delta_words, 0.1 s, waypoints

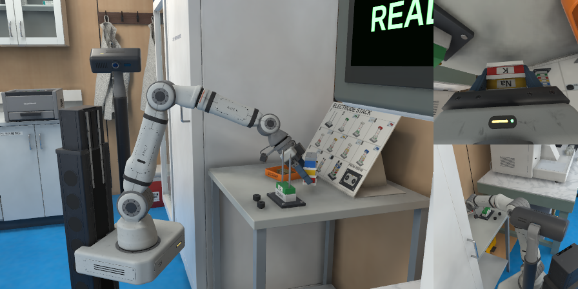R 307 380 1212, 61 77 -20, 30 1 95, 72. Base. Camera 430, 0 21 98, 100 2 0

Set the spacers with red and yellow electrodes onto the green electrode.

R left 6 up 25 near 1 ccw 3 close 10 B500500500
